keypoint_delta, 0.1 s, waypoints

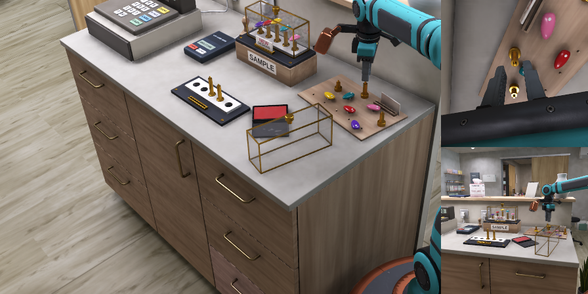R 337 1019 1544, 0 100 0, -32 0 -95, 26. Base. Camera 1971, -6 63 77, 99 10 0

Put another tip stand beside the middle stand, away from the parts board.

R500522500500501500500501500 B500500500
